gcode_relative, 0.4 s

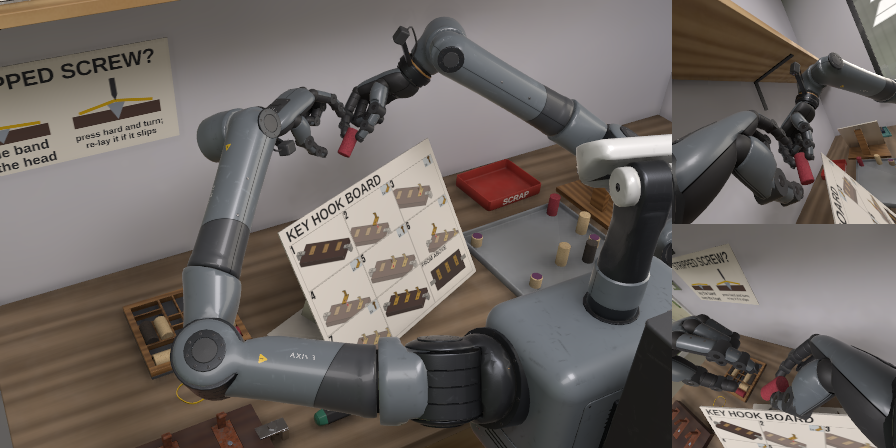R 619 73 1110, -39 63 -67, 92 22 -33, 9, tips 17 28 124, 25 63 125, 6 45 64, -14 43 57. L 603 134 1137, 12 -68 -72, -53 57 -63, 38, tips 16 -9 124, 27 -83 125, 6 -44 75, -13 -40 66. Base. Camera -441 627 1793, 72 -35 -60, -43 -90 1

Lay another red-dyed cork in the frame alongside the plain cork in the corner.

T1 G91 G1 X-1.0 Y0.9 Z-1.0 A0.0 B0.2 C-0.5 S0.0
T2 G91 G1 X0.7 Y-0.6 Z-0.6 A-0.1 B-0.2 C0.0 S38.5
